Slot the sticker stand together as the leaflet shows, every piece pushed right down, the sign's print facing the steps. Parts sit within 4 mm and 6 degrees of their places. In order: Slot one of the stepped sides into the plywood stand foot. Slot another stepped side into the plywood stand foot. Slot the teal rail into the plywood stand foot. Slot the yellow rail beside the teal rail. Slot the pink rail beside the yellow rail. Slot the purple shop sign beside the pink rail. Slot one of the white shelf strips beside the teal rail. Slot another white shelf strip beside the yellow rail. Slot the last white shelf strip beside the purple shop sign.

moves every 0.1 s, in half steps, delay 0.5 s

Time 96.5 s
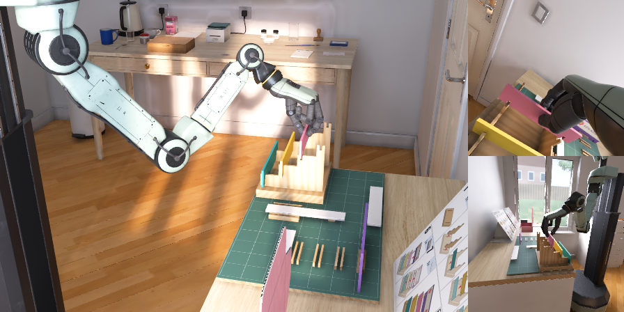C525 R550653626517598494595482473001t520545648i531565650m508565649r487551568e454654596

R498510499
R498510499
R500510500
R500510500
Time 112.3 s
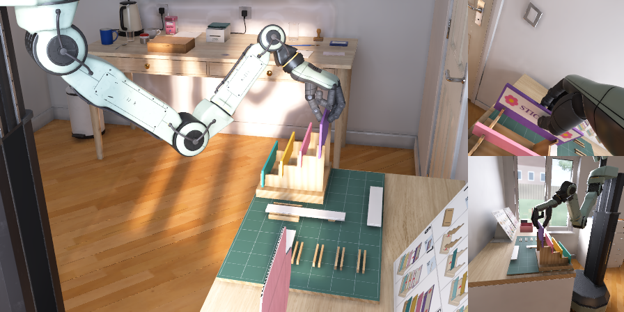C525 R563641622513599496595486471011t519540649i531570650m508570650r487552568e467643598

R485486456504498502500
R490492472
R496496486r500499501
R499498497
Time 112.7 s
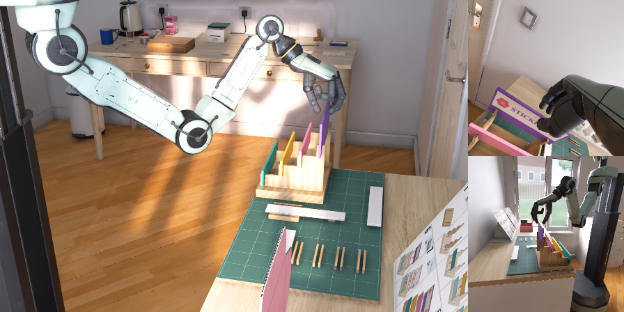C525 R561632618513599497595487471020t519536649i531576650m508575650r487549577e470641597

hold
hold
hold
Rt500495501i499507501m500497497
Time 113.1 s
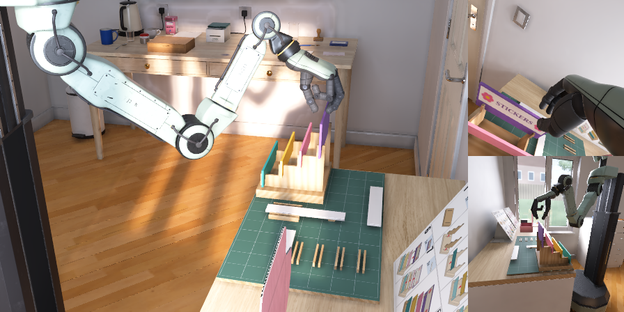C525 R558629608512599500595488472020t519536649i531576650m508575650r487549579e471642592

Rt500480503i498523503m499483483
Rt500468502i493537501m499476461
Rt500458498i489540497m500485452
Ri491526495m501493463
Rt500481496i495513496
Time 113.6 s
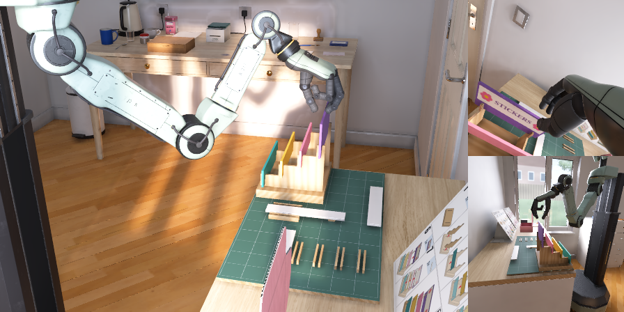C525 R557628608512599500595488472020t519536649i531576650m508575650r487548580e471642591

Rm501499493
Rm500501495
Rm500501496
R499500497t500507501i499497500
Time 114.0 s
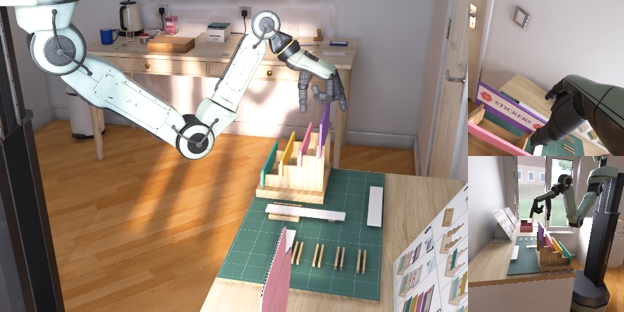C525 R557628608512599500595488472067t519499650i523618651m507552604r487548580e471642591

R496504491501500498500t500510502i499493501
R491510479503500495500t500512501i500491500
R485518465504500488500t500511500i500494499
R479526450504500484500t500510499
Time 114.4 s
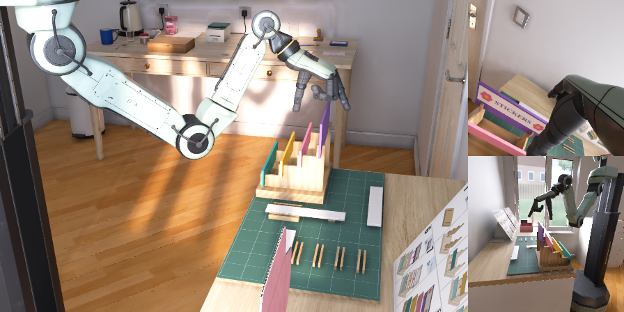C525 R557628608512599500595488472081t519487647i520623649m508552591r487548580e471642591

R474532439504500480500t500510500i500495499
R471536431505498478500t500510500i500493500
R472538429505498478500t500511500i500490500
R472538429501500480500t500511500i500489500
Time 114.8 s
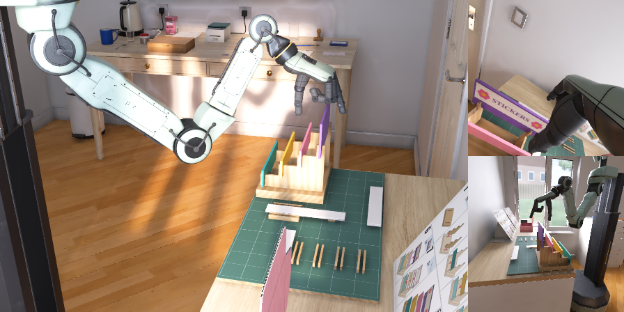C525 R556630605515599501595486472065t519498649i519612651m508552590r487548580e469645590

R471538431499500484500t500510500i500489500
R471538431499500486500t500508500i500489500
R471538431496502486500t500499500i500498500
R473538431494502490500t501505499i501493499m500500498r500501498
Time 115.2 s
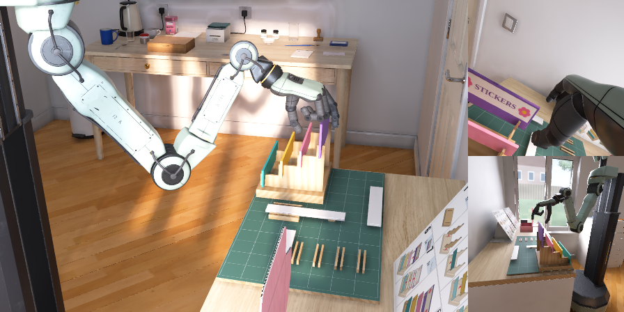C525 R551637591531595505592472472048t519511649i519605650m508552590r487548580e456658579

R473538431492502494500t501500500i500498500m500501500r500501500
R475538432493502496500t500499500i499500500
R476536431494500499500t500504500i500495500m500500499r500499500
R476536431493500501500t500501500i500498500m500500501r500499500
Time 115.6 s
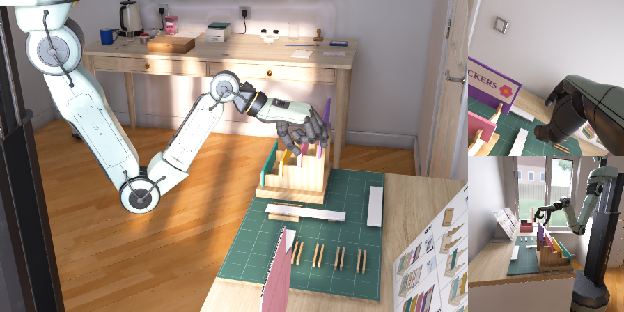C525 R545645575543590505587460472030t519522649i519591650m508552590r487548580e438669569

R476536431494502503500t500503500i501497500m500499500
R476536431495502504500t499500500i500501500m500500501
R476536431496502507500
R476536431497500510500
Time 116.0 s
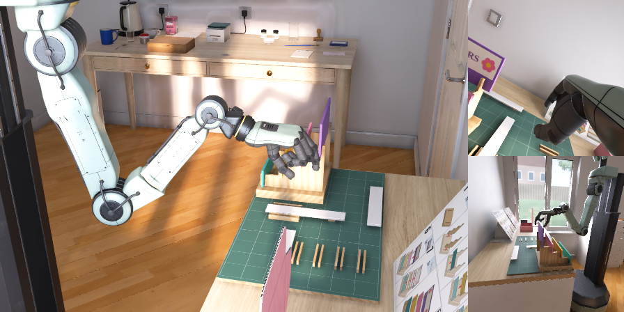C525 R539653560547589499585455474030t520522648i519590650m508553589r487549580e423674563

R478534430500500513500
R478534430503500515500
R479534428509498518500
R477534427511498522500
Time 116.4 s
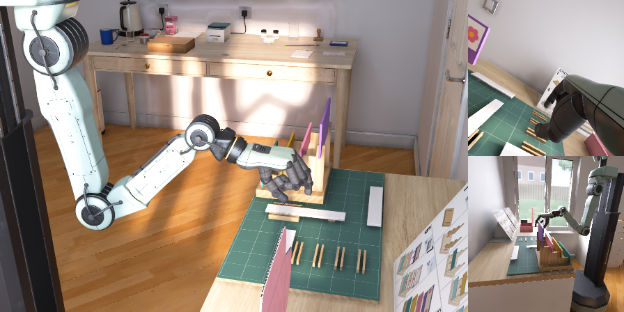C525 R533661544544590496586456475026t520525648i520587650m508552589r487548579e414675561

R478534425515498524500
R479534428517498523500
R482530436517498520500
R485524447513498518500
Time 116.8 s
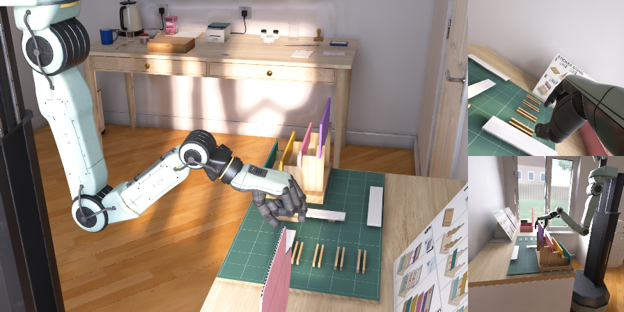C525 R528669529535594498591466475026t519525648i520588650m508552589r487548579e413675558

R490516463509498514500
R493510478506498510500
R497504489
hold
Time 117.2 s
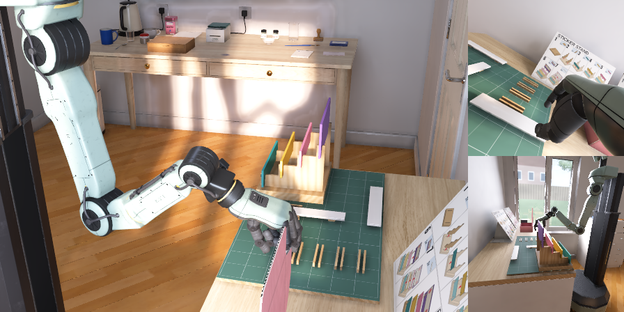C525 R522677513519598511595484474026t519525648i520588650m508552589r487548579e420673551

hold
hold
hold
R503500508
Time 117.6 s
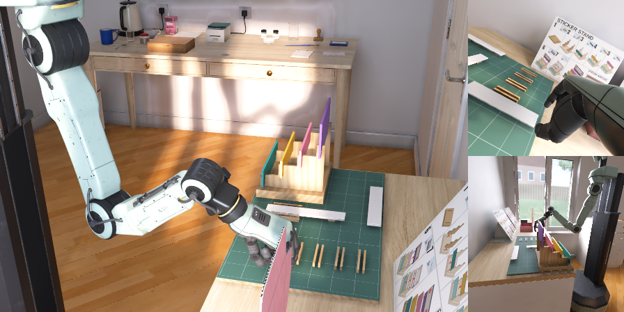C525 R520681506510598518597495475026t519525648i520588650m508552589r487548579e425671544

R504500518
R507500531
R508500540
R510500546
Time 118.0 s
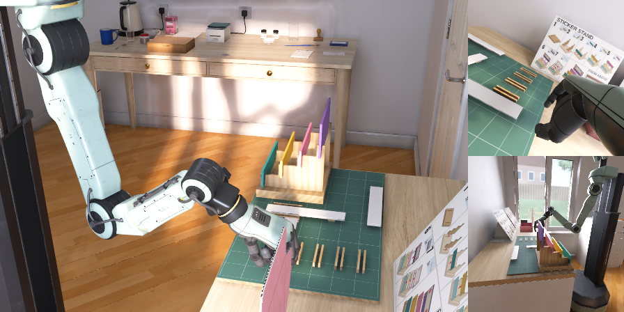C525 R520681506510598517597495475026t519525648i520588650m508552589r487548579e425671544

R510500546
R507500533
R505500521
R503500511
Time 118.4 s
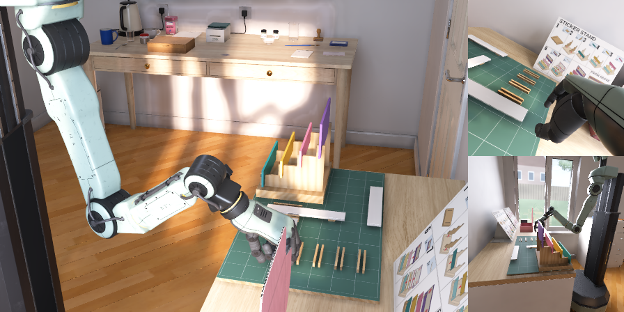C525 R521681511510598517597495475026t519525648i520588650m508552589r487548579e425672545

R501500503
hold
hold
hold
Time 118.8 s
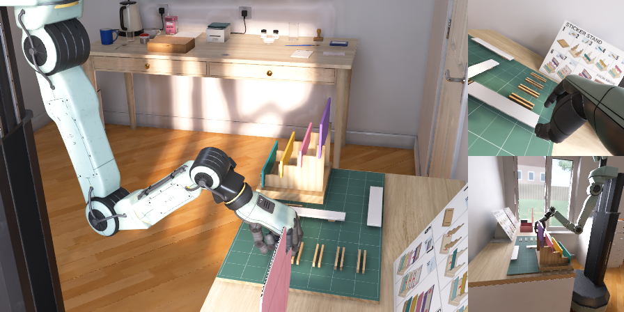C525 R523681519510598517597495475026t519525648i520588650m508552589r487548579e424672549

R500508500502500501500
R500518500505500503500
R499530497509498505500
R499538497509498505500
R501536498
R500530500502500501500
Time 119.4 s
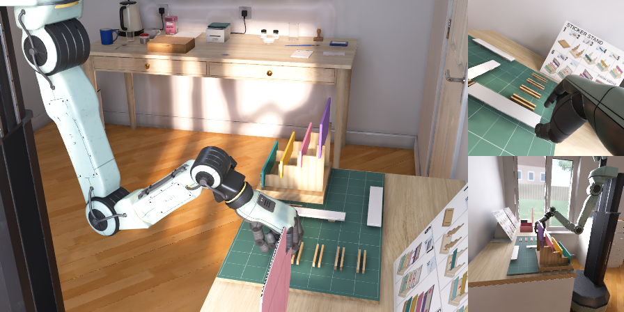C525 R523681520510598517597495475026t519525648i520588650m508552589r487548579e424672549

R499520502502500501500
R500510500
hold
hold
